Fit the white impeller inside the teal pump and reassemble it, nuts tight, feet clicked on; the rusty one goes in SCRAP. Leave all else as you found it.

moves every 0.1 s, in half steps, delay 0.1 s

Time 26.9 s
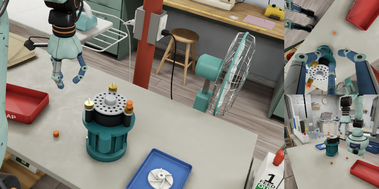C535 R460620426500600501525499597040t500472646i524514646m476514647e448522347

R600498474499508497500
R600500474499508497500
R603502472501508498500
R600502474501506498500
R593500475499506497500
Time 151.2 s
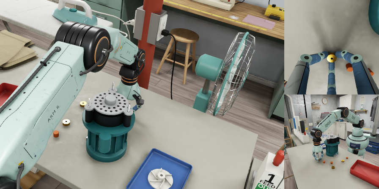C535 R506680467500600500400500497024t500481646i517511646m482511647e475576397

Rt500486500i512507500m489507500
Ri510505500m491505500
hold
hold
hold
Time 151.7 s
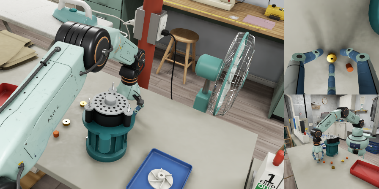C535 R506680467500600500400500497051t500466646i529517646m471517647e475576397

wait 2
R500494500
R500482500
R500460500
R500432500
R500408500
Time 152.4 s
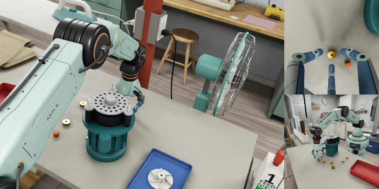C535 R506674467500600500400500497052t500466646i529517646m471517647e475573396

R499394497
R499390497500502500500
R500396500499510502500
R500412500499524502500
R500434500500546500500
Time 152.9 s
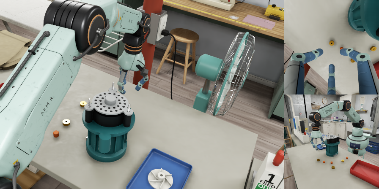C535 R506646467500600500400500503052t500466646i529517646m470517647e472561390

R500448500500562500500
R500454500499568502500
R500456500499570502500
R500456500500570500500
R499458497500568500500
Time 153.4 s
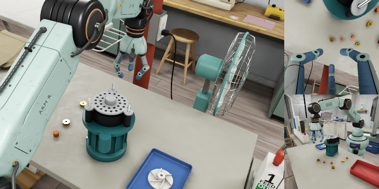C535 R506632467500600500418500558052t500466646i529517646m470517647e472557388

R498460493499570502500
R496466488499570502500
R495470483500568500500
R495474479500568500500
R494480475500568500500
